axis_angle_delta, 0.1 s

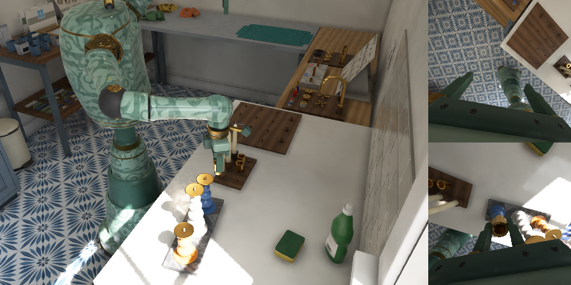R 426 -527 227, 0 0 -100, 17 -99 0, 33. L 482 307 493, 1 0 -100, 0 -100 0, 110. Base. Camera 391 -1401 945, 2 81 -59, 100 -2 1

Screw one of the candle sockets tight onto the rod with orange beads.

right position: -2.1 -4.1 2.3; rotation: -0.02 0.01 1.00 18.1; gripper: 2.5
left position: 0.0 0.0 0.0
base: 0.0 0.0 0.0
